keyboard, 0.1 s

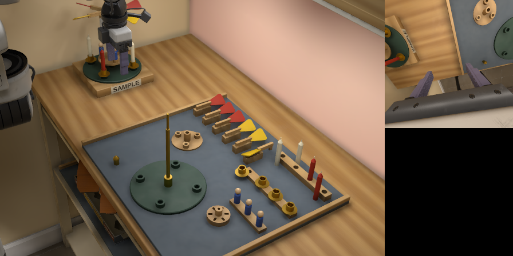R -193 757 1298, -1 100 0, 50 0 -87, 79. Base. Camera 973, 1 60 80, 100 -2 0

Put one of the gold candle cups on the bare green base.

> d19 f5 s12 x6
